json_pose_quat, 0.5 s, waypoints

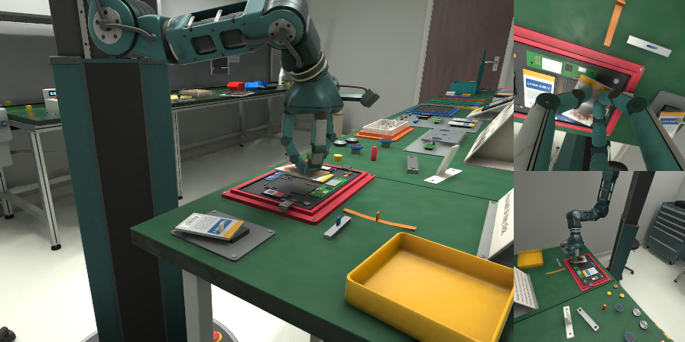R 224 327 875, 0 0 -100, 40 -92 0, 7, tips 0 -20 153, 6 4 152, -7 4 152. Base. Camera 753 66 1054, -91 28 -31, 30 95 0
{"arm": {"position": [0.224, 0.327, 0.875], "rotation": [0.001, -0.979, -0.202, 0.000], "gripper": 0.007, "thumb": [0.000, -0.020, 0.153], "index": [0.006, 0.004, 0.152], "middle": [-0.007, 0.004, 0.152]}, "base": [0.000, 0.000, 0.000]}

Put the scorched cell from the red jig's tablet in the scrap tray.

{"arm": {"position": [0.360, 0.323, 0.877], "rotation": [-0.001, -0.995, 0.098, 0.000], "gripper": 0.014, "index": [-0.011, -0.007, 0.139], "middle": [0.011, -0.007, 0.139]}}
